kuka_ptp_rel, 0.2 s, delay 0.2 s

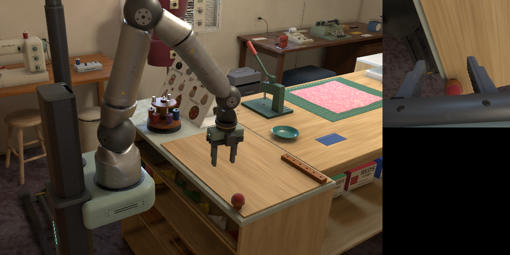R joints 60 10 37 134 -9 39 -96, 349 -144 123, 0 1 -100, 98 -18 0, 56. Torso joints 564. Base. Camera -342 -1039 786, 48 76 -44, 85 -52 3

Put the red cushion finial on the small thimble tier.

PTP_REL {A1 3.11, A2 2.76, A3 -0.72, A4 -1.97, A5 -2.57, A6 -0.14, A7 -10.23}
